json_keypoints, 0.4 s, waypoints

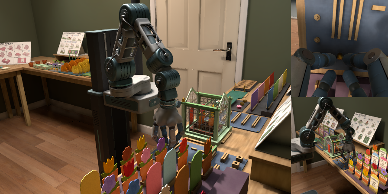R 408 -256 61, -1 0 -100, 78 -63 -1, 25, tips 0 -22 157, 22 0 157, 0 22 157, -22 0 158. Base. Camera 868 -980 552, -58 75 -32, 80 60 -4
{"arm": {"points": [408.9, -256.5, 180.9, 390.6, -242.0, 61.2, 425.1, -270.1, 60.7], "thumb": [0.0, -21.8, 157.0], "index": [21.6, 0.0, 157.3], "middle": [0.0, 21.7, 157.5], "ring": [-21.9, 0.0, 157.8]}, "base": [0.0, 0.0, 0.000]}

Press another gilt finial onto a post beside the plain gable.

{"arm": {"points": [409.1, -255.6, 176.5, 391.2, -241.4, 56.5, 426.1, -269.9, 56.4], "thumb": [0.0, -22.4, 157.1], "index": [22.5, 0.0, 157.4], "middle": [0.0, 22.6, 157.6], "ring": [-21.8, 0.0, 157.8]}}
